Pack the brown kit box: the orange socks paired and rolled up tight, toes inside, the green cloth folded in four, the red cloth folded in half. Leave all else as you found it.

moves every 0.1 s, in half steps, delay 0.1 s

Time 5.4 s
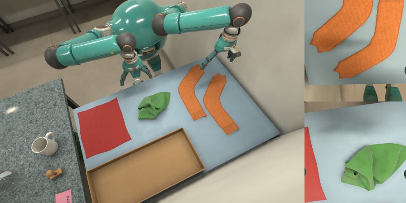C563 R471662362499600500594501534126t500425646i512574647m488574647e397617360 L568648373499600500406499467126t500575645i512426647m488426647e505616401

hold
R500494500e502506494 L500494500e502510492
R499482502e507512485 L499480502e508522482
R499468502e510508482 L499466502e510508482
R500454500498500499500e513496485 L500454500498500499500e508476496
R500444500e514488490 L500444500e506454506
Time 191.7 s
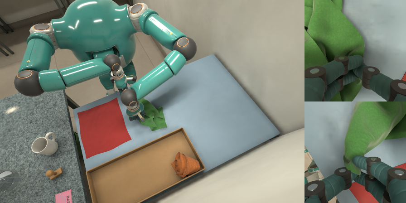C563 R454685358506600496506495400000t500497646i512505647m488503648e386611325 L469699325502600501416503446000t500506644i512502644m488496646e526619366

R505434489498498498500 L509452498498496500500
R504438482495496495500 L521450497496494499500
R505442477492496492500 L536444494496490499500
R507444471490494490500e476466505 L552440489494486499500
R508446467488492489500 L558438489492484498500
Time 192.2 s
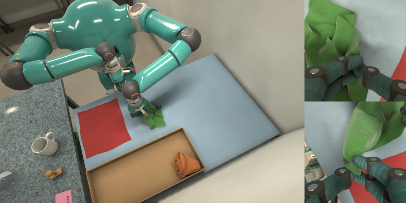C563 R455668353512599491508491401000t500497646i512505647m488503648e382602326 L475684324503600498419501441000t500506644i512502644m488496646e530612370

R510448465487490487500 L560438487492484498500
R508450465487492487500 L560440489492484498500
R508446463489492487500 L560436487493482496500
R511448461489492487500 L560436489493482496500
R516450456489492487500 L559438491490484498500
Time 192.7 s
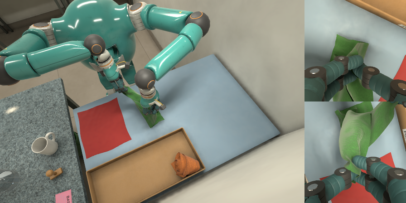C563 R458653343525595482514478404000t500497646i512504647m488503648e375595327 L492667320506599491430498429000t500506644i512502644m488496646e538604381

R525456446488492489500 L561438495488484497500
R535462434489492493500 L561442502488484497500
R543468428491494494500 L559444503486486497500
R546468422493494494500 L558444505486486497500
R547468420493492496500e526502504 L556444507486484497500
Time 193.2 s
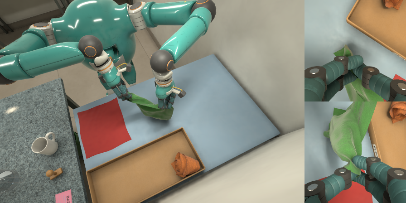C563 R467642326534591475518468407000t500497646i512504647m488503648e374594328 L509650320510598481441490420000t500505644i512502644m488496646e544599392

R546468422491492496500e531498507 L556442505484484496500e514482546
R546470422491494494500 L558444505484486496500
R544466422492494492500 L557442501484486498500
R541476419492496492500 L555458486486488497500
R539478419490498491500 L551466466487492495500
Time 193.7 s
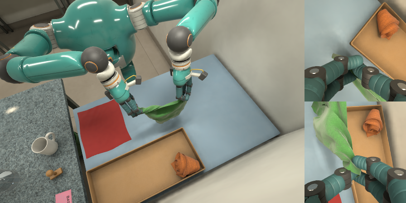C563 R480633304540587472523461411000t500497646i512504646m488503648e383596329 L525635320515594469452479415000t500505644i512502644m488496646e548595404

R533484417490498491500 L543476446487496495500
R528488422490500490500 L539486435489498495500
R520492439494500490500 L529494445491500496500
R513494460495500493500 L519496463493500496500
R506496481 L510496482
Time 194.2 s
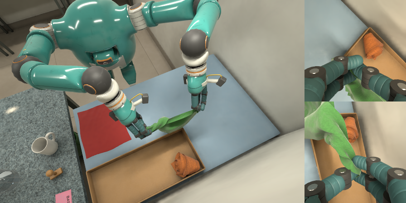C563 R488630285546582466520453414000t500497646i512504646m488503648e393599331 L535630306519590460454472416000t500505644i512501644m488496646e546596399

hold
R500500500
hold
hold
hold
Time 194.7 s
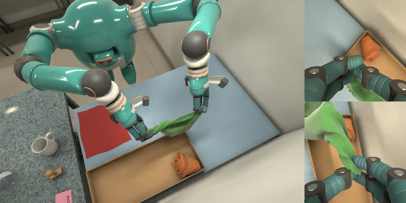C563 R489629283547581465520452414000t500497646i512504646m488503648e394600331 L536630304520589459454472416000t500505644i512501644m488496646e546596398

R498500500 L498500500
R487500495 L487500493500504498500
R472498489 L473498484501508496500
R449498482500502498500 L451496471501512494500
R433498477500504498500 L435496461504514493500e465486453
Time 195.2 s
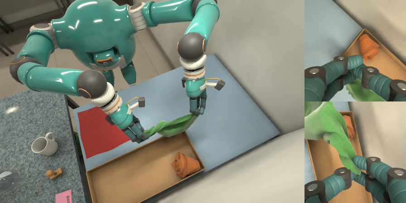C563 R485629282547581465519452414000t500497646i512504646m488503648e391600330 L532629302520589458450473418000t500505644i512501644m488495646e545596396

R424496473502504498500 L428496457504516493500e459484448
R424496473 L428494457504518493500
R428500475502502498500 L429498459504518493500
R434506483502502500500 L434504465504516493500
R449524497503502503500 L452524485503510495500
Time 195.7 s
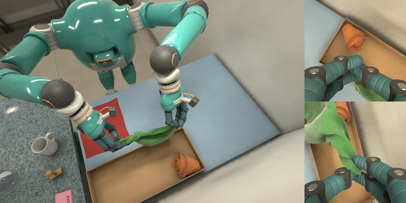C563 R465629275547581465516453413000t500497646i512504646m488503648e373601325 L512629291520589459436480426000t500505644i512501644m488495646e534593382

R470544514505502505500 L470544507504506499500
R487562530506500508500 L488560526507504504500
R497568540506500508500e484512496 L499568541509502504500
R501568551508500510500 L502568554511500505500
R504562562508500512500 L502564562513500507500
